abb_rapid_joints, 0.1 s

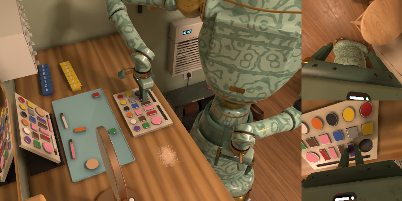R joints 45 92 -82 139 76 -73 121, 236 -367 831, -1 0 -100, -71 -71 1, 17. L joints 17 8 -46 93 51 -117 85, 346 59 687, 0 0 -100, 0 -100 0, 110. Torso joints 324. Base. Camera 1029 -32 1651, -67 -25 -70, -36 93 1
T_ROB_R: MoveAbsJ [45.2,92.2,-81.6,138.7,75.7,-72.6,120.7], vmax, fine, tool0;
T_ROB_R: g_MoveTo 17.4;
T_ROB_L: MoveAbsJ [17.2,7.6,-45.5,93.5,51.2,-116.6,84.8], vmax, fine, tool0;
T_ROB_L: g_MoveTo 110.0;
Set_torso [323.9];
Set_base [0.0,0.0,0.0];

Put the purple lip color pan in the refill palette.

T_ROB_R: MoveAbsJ [44.8,91.7,-81.9,138.0,74.9,-72.1,120.7], vmax, fine, tool0;
T_ROB_R: g_MoveTo 15.3;
